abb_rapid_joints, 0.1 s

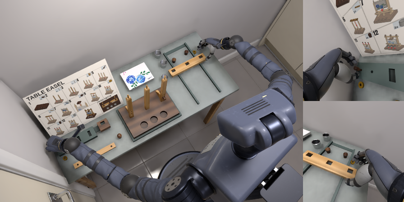R joints 7 51 -9 72 79 -41 -2, 530 -473 73, 8 40 -91, 98 -21 0, 62, tips 15 8 125, 21 85 125, 4 85 125, -13 86 121, -28 88 109. L joints 26 15 9 64 -7 -52 11, 637 459 64, 4 18 -98, -91 -39 -11, 26, tips 15 -26 124, 24 -67 125, 7 -68 125, -10 -40 66, -22 -39 59. Torso joints 765. Base. Camera 105 339 1405, 28 -27 -92, -67 -74 1
T_ROB_R: MoveAbsJ [6.7,51.2,-9.0,71.9,78.9,-41.3,-2.4], vmax, fine, tool0;
T_ROB_R: g_MoveTo 62.1;
T_ROB_R: Set_thumb [15.2,8.2,124.8];
T_ROB_R: Set_index [20.9,85.2,125.4];
T_ROB_R: Set_middle [4.2,85.3,125.2];
T_ROB_R: Set_ring [-12.6,86.1,121.4];
T_ROB_R: Set_little [-27.6,87.6,109.2];
T_ROB_L: MoveAbsJ [26.2,15.4,9.2,64.5,-6.6,-51.9,11.2], vmax, fine, tool0;
T_ROB_L: g_MoveTo 26.3;
T_ROB_L: Set_thumb [14.5,-26.1,124.2];
T_ROB_L: Set_index [23.9,-67.4,125.3];
T_ROB_L: Set_middle [6.7,-67.5,125.5];
T_ROB_L: Set_ring [-9.7,-40.2,66.0];
T_ROB_L: Set_little [-21.7,-38.8,59.0];
Set_torso [765.4];
Set_base [0.0,0.0,0.0];

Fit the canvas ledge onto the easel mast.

T_ROB_R: g_MoveTo 62.4;
T_ROB_R: Set_thumb [15.3,8.1,124.8];
T_ROB_R: Set_index [20.9,85.3,125.1];
T_ROB_R: Set_middle [4.2,85.6,125.3];
T_ROB_R: Set_ring [-12.7,85.9,121.4];
T_ROB_R: Set_little [-27.3,87.5,109.4];
T_ROB_L: MoveAbsJ [26.2,15.3,9.1,63.8,-6.8,-51.1,11.4], vmax, fine, tool0;
T_ROB_L: g_MoveTo 26.6;
T_ROB_L: Set_thumb [14.6,-25.4,124.2];
T_ROB_L: Set_index [23.9,-68.2,125.4];
T_ROB_L: Set_ring [-9.7,-40.2,65.6];
T_ROB_L: Set_little [-21.5,-38.8,59.1];
